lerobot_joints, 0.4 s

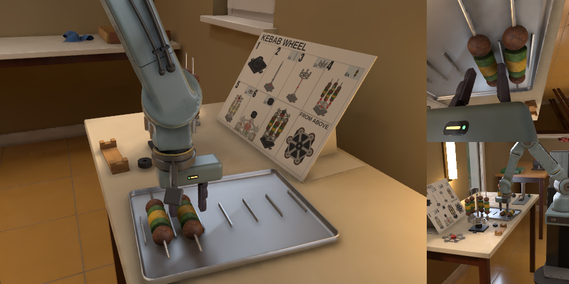R joints 61 34 -15 127 17 24 -95, 178 -382 43, -1 -1 -100, 10 100 -1, 40. Torso joints 479. Base. Camera -280 -243 390, 83 -37 -42, -41 -91 1
{"j1.pos": 60.6, "j2.pos": 34.4, "j3.pos": -15.1, "j4.pos": 127.2, "j5.pos": 17.0, "j6.pos": 23.9, "j7.pos": -95.1, "grip.pos": 56, "t1.pos": 479.2, "forward.pos": 0.0, "left.pos": 0.0, "turn_left.pos": 0.0}

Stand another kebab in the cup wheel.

{"j1.pos": 62.0, "j2.pos": 36.4, "j3.pos": -13.3, "j4.pos": 127.3, "j5.pos": 18.6, "j6.pos": 21.2, "j7.pos": -95.4, "grip.pos": 56, "t1.pos": 479.2, "forward.pos": -0.1, "left.pos": 0.0, "turn_left.pos": 0.0}
